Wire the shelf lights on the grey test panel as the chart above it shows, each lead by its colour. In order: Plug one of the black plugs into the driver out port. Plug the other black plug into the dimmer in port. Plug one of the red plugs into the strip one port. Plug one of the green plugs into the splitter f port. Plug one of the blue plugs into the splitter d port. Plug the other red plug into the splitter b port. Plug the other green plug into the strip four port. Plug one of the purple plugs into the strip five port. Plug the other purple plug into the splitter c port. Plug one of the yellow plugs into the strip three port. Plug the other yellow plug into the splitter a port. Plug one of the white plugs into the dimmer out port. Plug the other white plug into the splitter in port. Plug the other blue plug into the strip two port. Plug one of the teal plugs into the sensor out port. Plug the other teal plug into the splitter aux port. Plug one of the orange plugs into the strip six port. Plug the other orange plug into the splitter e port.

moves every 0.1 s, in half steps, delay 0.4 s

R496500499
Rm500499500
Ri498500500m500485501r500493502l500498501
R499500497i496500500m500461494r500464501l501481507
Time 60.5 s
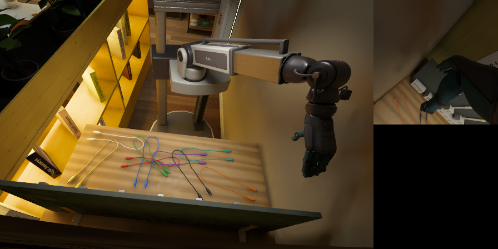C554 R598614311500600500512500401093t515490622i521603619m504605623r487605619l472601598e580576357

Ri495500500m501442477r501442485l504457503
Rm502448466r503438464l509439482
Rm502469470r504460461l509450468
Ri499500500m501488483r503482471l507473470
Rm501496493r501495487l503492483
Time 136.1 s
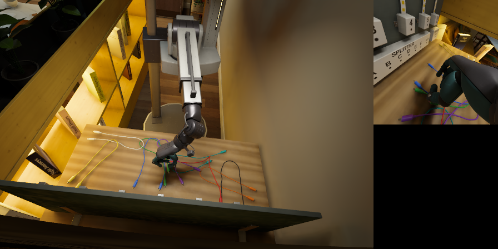C554 R494699331500592462400500499008t517529604i518567605m507536587r492531578l482532570e519647378

R499518491
R497508495
hold
hold
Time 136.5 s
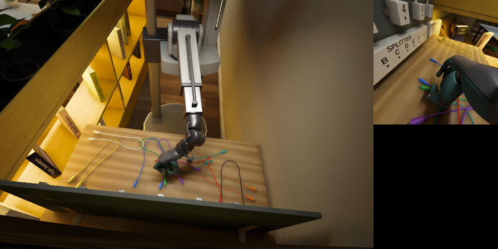C554 R495710328496588453400500509008t517529604i518567605m507536587r492531578l482532570e522660377

hold
hold
hold
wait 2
R501506496500486500500
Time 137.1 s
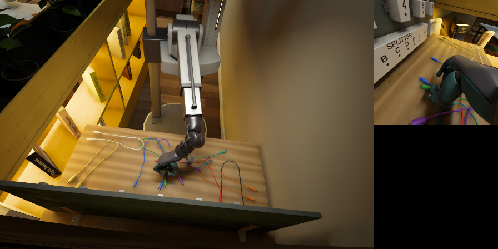C554 R495711327496588453400500509008t517529604i518567605m507536587r492531578l482532570e522662376

R504514493500474500500
R506516494500472500500
R507516492500476500500
R504522487500482500500
R504532482500488500500
R502532482
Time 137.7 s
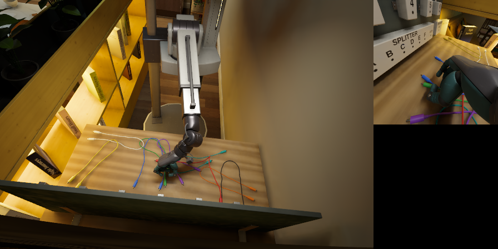C554 R496713327502588453400500496008t517529604i518567605m507536587r492531578l482532570e520663378

R501524485
R501518492
R499516497
R494514498
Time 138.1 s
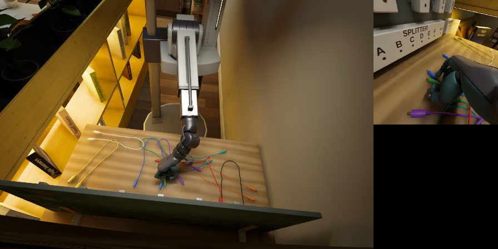C554 R497719324507588454401500484008t517529604i518567605m507536587r492531578l482532570e518667378

R492510499
R490512499
R487512496
R485512495i499505503
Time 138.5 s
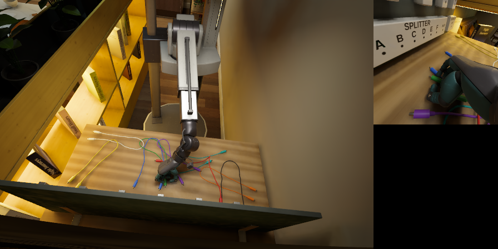C554 R497723322507588454401500484007t517529604i518566605m507536587r492531578l482532570e518671377

R487508494
R499506497i499504502
R508506501
R508506501i499503502
